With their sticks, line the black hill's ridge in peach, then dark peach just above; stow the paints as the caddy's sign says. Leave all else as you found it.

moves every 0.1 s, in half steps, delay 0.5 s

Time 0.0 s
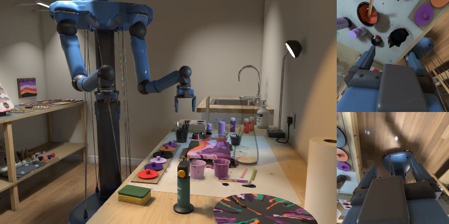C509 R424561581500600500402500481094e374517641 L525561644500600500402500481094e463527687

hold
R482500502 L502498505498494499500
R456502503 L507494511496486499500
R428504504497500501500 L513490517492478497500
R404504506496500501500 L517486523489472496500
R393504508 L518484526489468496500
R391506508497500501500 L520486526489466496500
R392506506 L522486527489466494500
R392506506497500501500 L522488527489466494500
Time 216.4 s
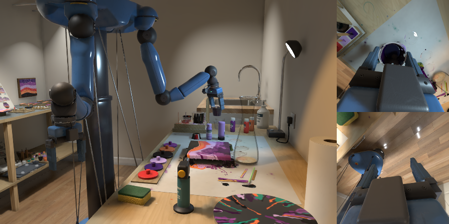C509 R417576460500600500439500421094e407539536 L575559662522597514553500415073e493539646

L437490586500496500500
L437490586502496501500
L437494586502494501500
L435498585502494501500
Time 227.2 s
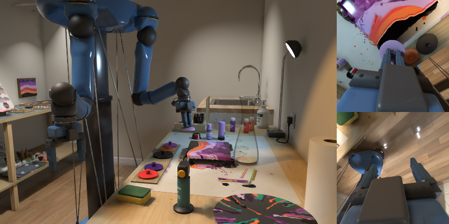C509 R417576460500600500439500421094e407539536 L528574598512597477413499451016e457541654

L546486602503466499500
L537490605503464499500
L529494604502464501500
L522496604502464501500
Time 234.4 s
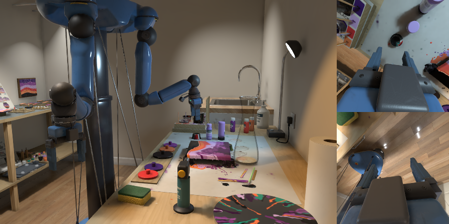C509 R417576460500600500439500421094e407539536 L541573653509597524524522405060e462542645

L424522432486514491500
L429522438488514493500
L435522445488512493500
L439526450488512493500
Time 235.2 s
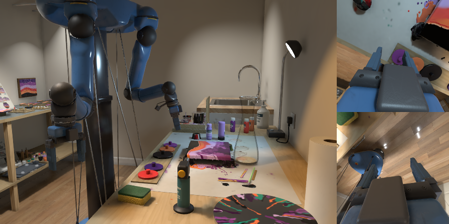C509 R416576460500600500439500421094e407539536 L511581621521597510508508401060e443534670

hold
hold
L500500500
L500502500500500500478
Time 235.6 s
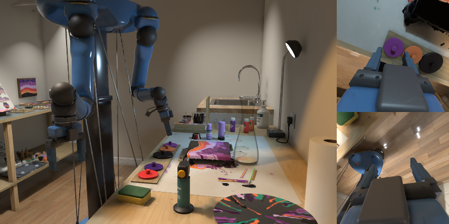C509 R417576460500600500439500421094e407539536 L502588613526597502501501400060e450531683

L504514501
L506526502
L508532501
L508536501500500500469
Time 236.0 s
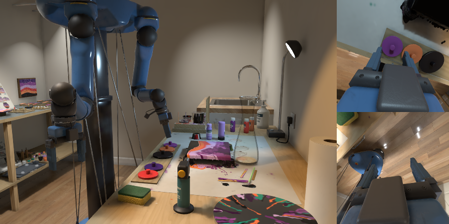C509 R417576460500600500439500421094e407539536 L501590612526597500500500400060e452531684

L508534501
L508528501
L504514499
L502504501
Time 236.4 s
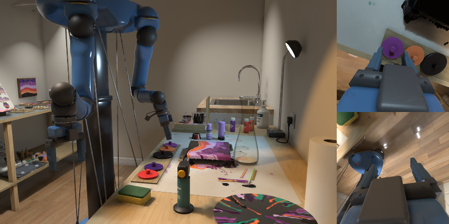C509 R417576460500600500439500421094e407539536 L502594612526597500500500400048e451531684

hold
L500500500500500500476
hold
hold
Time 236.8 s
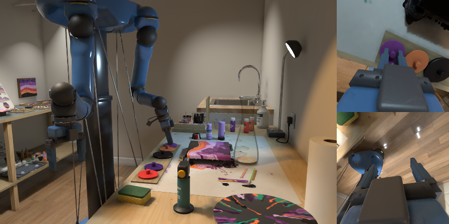C509 R417576460500600500439500421094e407539536 L503601612526597501500501400024e450532681

hold
hold
hold
hold
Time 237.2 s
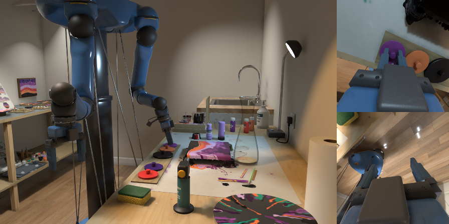C509 R417576460500600500439500421094e407539536 L503601612526597500500500400024e450532681

hold
L502476501
L508452503500498500500
L529440513500494500500
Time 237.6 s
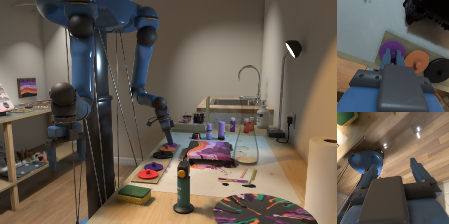C509 R417576460500600500439500421094e407539536 L503601612526597500500500400016e450532681

L554436522500490500500
L571436528500486500500
L581440534503484499500
L587444542503482499500
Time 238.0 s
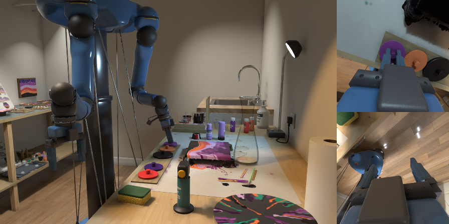C509 R417576460500600500439500421094e407539536 L504598612526597500500500400016e450532681

L589448547500482500500
L587450555500484500500
L579452563503486499500
L572456573503486499500
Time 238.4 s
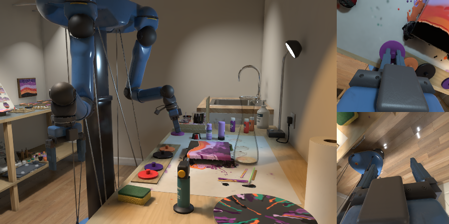C509 R417576460500600500439500421094e407539536 L516584617525597502508500400016e443534672

L565460581503488499500
L554466592502492501500
L543472598500494500500
L530478604
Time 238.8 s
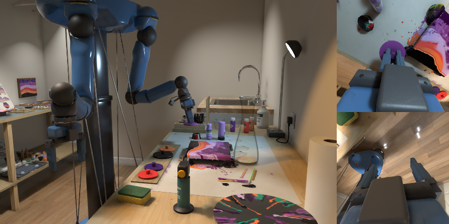C509 R417576460500600500439500421094e407539536 L535572628525597505521499402016e447539654

L520484609
L511490610
L505494610502502501500
L502498611502504501500
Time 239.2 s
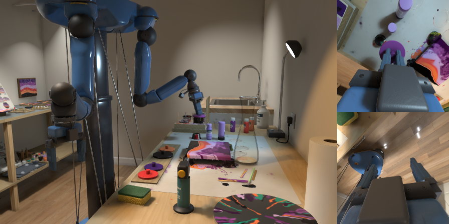C509 R417576460500600500439500421094e407539536 L548564647525597507528500404016e460542645

L500500613502504501500
L500502613502506501500
L501504611502506501500
L502504611502506501500
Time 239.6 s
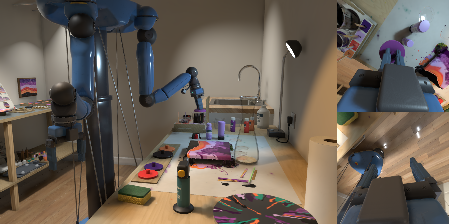C509 R417576460500600500439500421094e407539536 L551561671525597507528499404016e469542644

L504506612502506501500
L509508612500506500500
L511510610500506500500
L516512610502508501500
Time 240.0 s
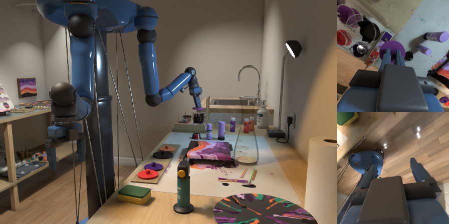C509 R417576460500600500439500421094e407539536 L551561695525597506524500403016e478542650

L519514607503508499500
L522522597501508498500
L526530582500510500500
L526544546502512501500
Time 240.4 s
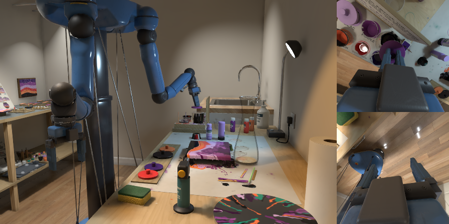C509 R417576460500600500439500421094e407539536 L552562720525597505520500402016e487539662

L523556513502512501500
L516560491
L510554484501504498500
L504534489
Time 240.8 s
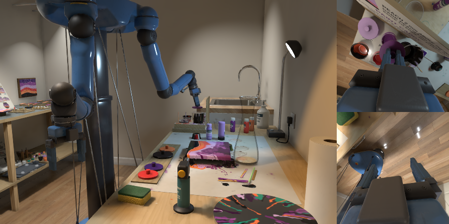C509 R417576460500600500439500421094e407539536 L556566742526597503513499401016e494533677

L501512496500502500500
hold
hold
L500510500
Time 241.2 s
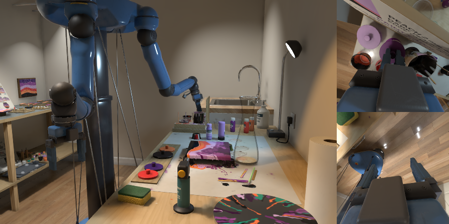C509 R417576460500600500439500421094e407539536 L560578745526597502507500400016e497530681

L500522500
L500526500
L500524500500500500516
L500514500
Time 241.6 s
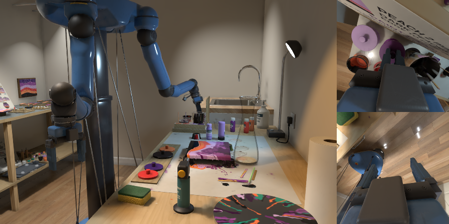C509 R417576460500600500439500421094e407539536 L561581744526597502505500400016e497531680

hold
hold
hold
hold
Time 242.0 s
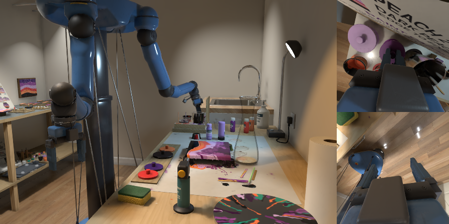C509 R417576460500600500439500421094e407539536 L561585744526597501505500400016e497531680

hold
hold
L494476500
L487450500500500500528
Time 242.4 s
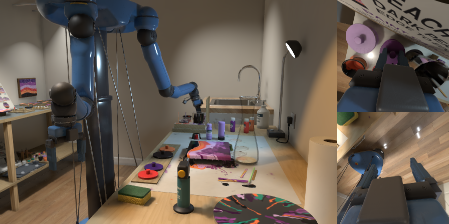C509 R417576460500600500439500421094e407539536 L561587744526597501505500400032e497531680

L489424496502498501500
L491410488504496501500
L496416469505496504500
L501436445507498505500
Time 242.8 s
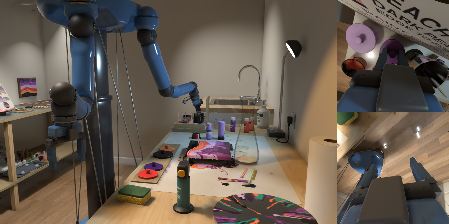C509 R417576460500600500439500421094e407539536 L561586744526597501505500400032e497531680

L499460419506498506500
L494480400504498506500
L488496392504500506500
L486504391504500506500
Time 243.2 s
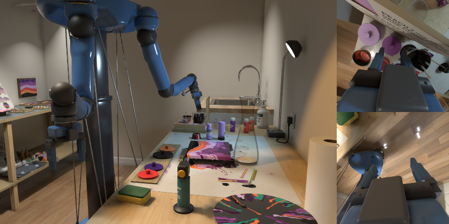C509 R417576460500600500439500421094e407539536 L558569742525597504507502400055e496532679

L485510393502500505500
L485514395502502505500
L484516392502502505500
L484516392501502504500
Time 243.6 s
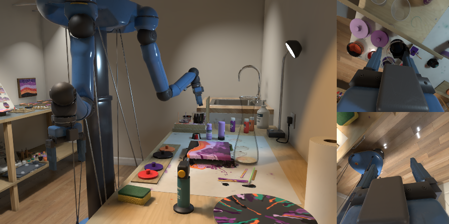C509 R417576460500600500439500421094e407539536 L557561724521597509508507401060e494536669

L483518394501502504500
L482518396502502505500
L480518395502502505500
L478518394501504504500
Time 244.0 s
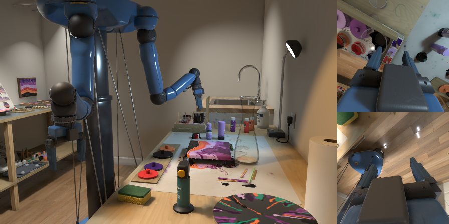C509 R417576460500600500439500421094e407539536 L554564700517598512507511401060e485540655

L475518398499504504500
L471520398499504504500
L464520398499504504500
L459520400497506503500
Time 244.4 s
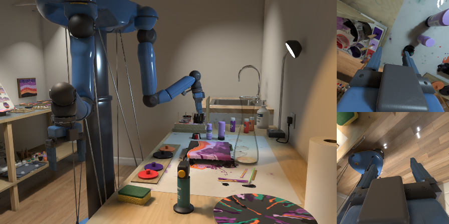C509 R417576460500600500439500421094e407539536 L550567677514598514506514401060e474542646

L452518404496506501500
L445518406494506498500
L439518410492508497500
L436518413492508497500
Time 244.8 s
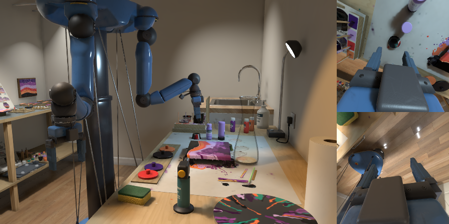C509 R417576460500600500439500421094e407539536 L544571654512598515503515401060e464542644

L432518418493508495500
L430518422491508495500
L433516427491508495500
L434516429491508495500
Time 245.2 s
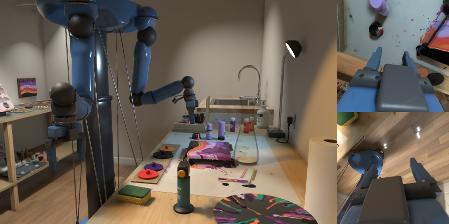C509 R417576460500600500439500421094e407539536 L533575633513598512498513401060e454541649

L435518432491508495500
L436520436491508495500
L436524436491508495500
L439530438491508495500
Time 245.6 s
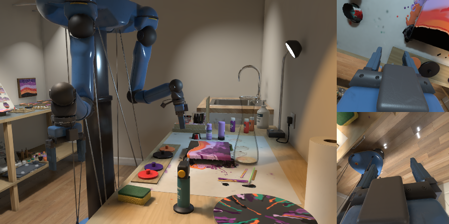C509 R417576460500600500439500421094e407539536 L519579616517598507493508401060e449538661

L456534450493506495500
L475536468494504498500
L487524483
hold
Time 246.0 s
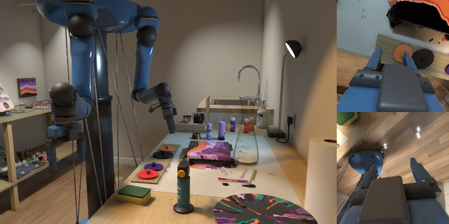C509 R417576460500600500439500421094e407539536 L504583602523597501487504401060e455537672

hold
L500500500500500500500
hold
L503502499500500500478
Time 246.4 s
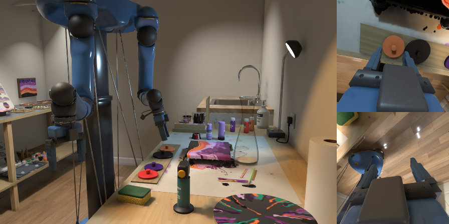C509 R417576460500600500439500421094e407539536 L496590593526597496484501401060e464537673

L505512498
L507524498
L509534499
L509536499500500500475
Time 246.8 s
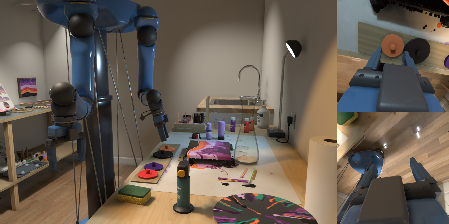C509 R417576460500600500439500421094e407539536 L496590592526597496484500401060e464537673

L509534499
L507528498
L504516499
hold
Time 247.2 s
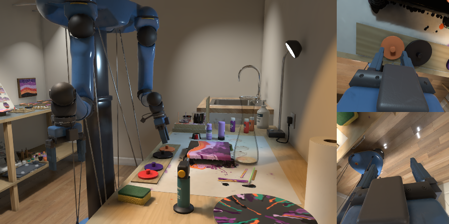C509 R417576460500600500439500421094e407539536 L497594592526597496484500401041e464538672

hold
L500498500500500500476
hold
hold
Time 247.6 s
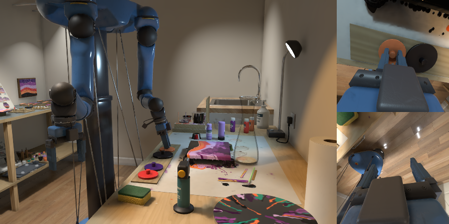C509 R417576460500600500439500421094e407539536 L499601592526597496484500401024e463538671

hold
hold
hold
hold
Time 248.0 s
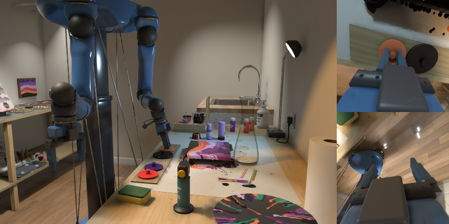C509 R417576460500600500439500421094e407539536 L499601592526597496484500401024e463538671

hold
L499478502
L504458506500498500500
L524446521500488500500
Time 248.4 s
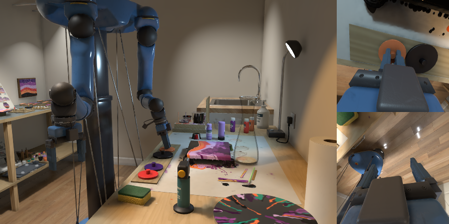C509 R417576460500600500439500421094e407539536 L499601592526597496484500401016e463538671

L547444540500478500500
L563446557500472500500
L570452566501466498500
L572456571501464498500
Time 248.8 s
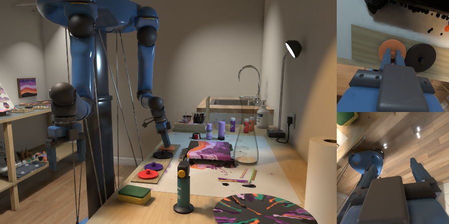C509 R417576460500600500439500421094e407539536 L499598592525597496484500401016e463538671

L574460573503464499500
L575464576503464499500
L572466577503464499500
L571466581503462499500
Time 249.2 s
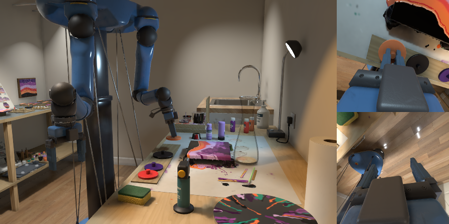C509 R417576460500600500439500421094e407539536 L510586602525597500501499400016e456537671

L568468584503462499500
L562470588501464498500
L556472592501466498500
L548474598502466501500
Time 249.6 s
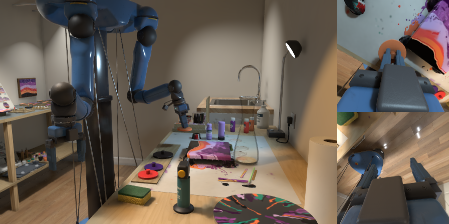C509 R417576460500600500439500421094e407539536 L526578618524597507528500404016e449538662

L540476602502468501500
L530480604502470501500
L521482607503472499500
L511484610503474499500
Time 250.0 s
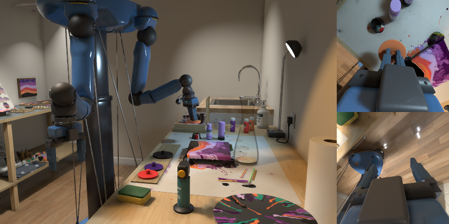C509 R417576460500600500439500421094e407539536 L541570639522597514555499417016e455541648

L502488611502474501500
L496490611502476501500
L492492610502478501500
L490496611502478501500
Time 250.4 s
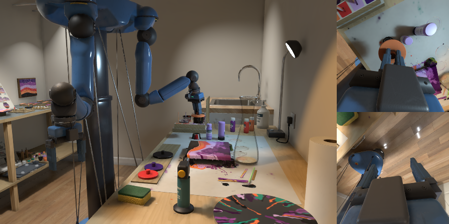C509 R417576460500600500439500421094e407539536 L547566659518597518571500430016e463542644

L488498610500478500500
L486500610500480500500
L486502610502480501500
L487504612502478501500
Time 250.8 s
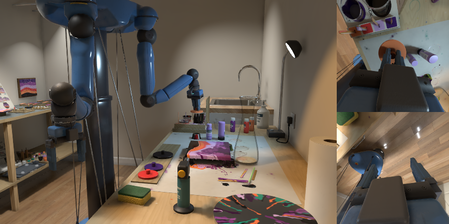C509 R417576460500600500439500421094e407539536 L547563683515597521583500444016e471542644

L490506611502478501500
L490512611502478501500
L490516609503478499500
L493518608501478498500
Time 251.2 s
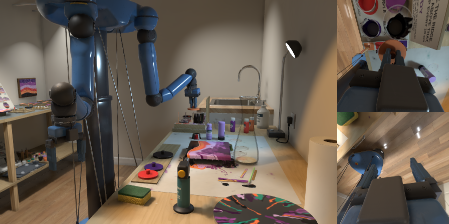C509 R417576460500600500439500421094e407539536 L543563710510597523591500459016e480541652

L495522609500478500500
L495526609502478501500
L496530607502478501500
L497538603503478499500
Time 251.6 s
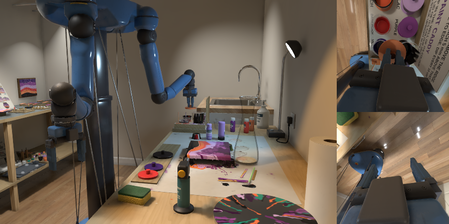C509 R417576460500600500439500421094e407539536 L541565731507597525596500473016e486539661

L498544595503480499500
L498546570500486500500
L500542542500492500500
L501526520
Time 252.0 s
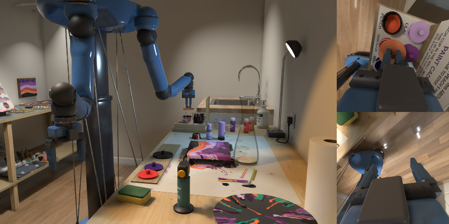C509 R417576460500600500439500421094e407539536 L539570754502597525599500490016e492534674

hold
hold
hold
L502512501500498500500
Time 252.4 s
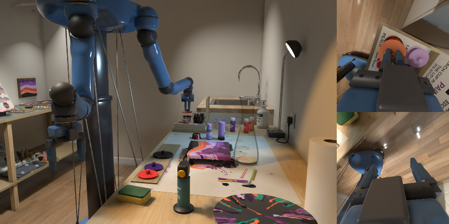C509 R417576460500600500439500421094e407539536 L538580772499597525600500502016e497527688

L502524501
L502526501
L500524500500500500516
L500514500
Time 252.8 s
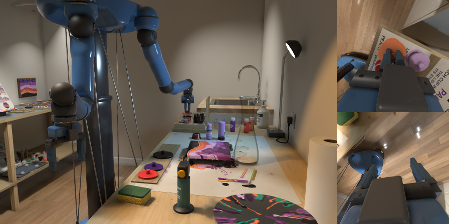C509 R417576460500600500439500421094e407539536 L538582773499597526600500503016e497525690

hold
hold
hold
hold
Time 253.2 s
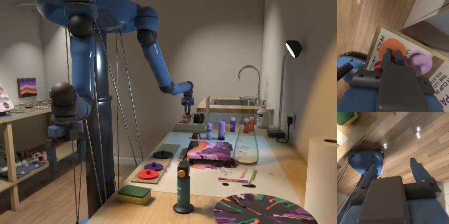C509 R417576460500600500439500421094e407539536 L539587774499597526600500504016e498525690

hold
hold
L500476494
L502454484500502500528
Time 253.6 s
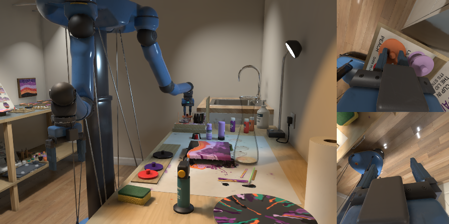C509 R417576460500600500439500421094e407539536 L539588774499597526600500504032e498525690

L503448467500508500500
L506454449500518500500
L514456420500532500500
L518460392498544499500
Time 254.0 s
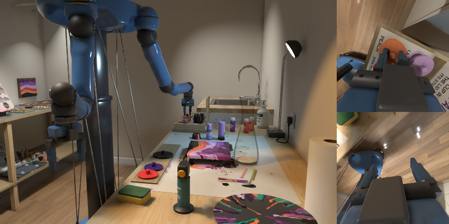C509 R417576460500600500439500421094e407539536 L539587773499597526600500504032e498525690

L519466375498550499500
L521470371497552501500
L521474371497554501500
L519480371497554501500
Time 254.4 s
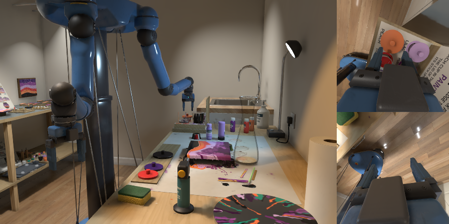C509 R417576460500600500439500421094e407539536 L540575762503597526600500490060e495531681

L519484371497556503500
L518486368497556503500
L516492368497556501500
L514496367497556503500
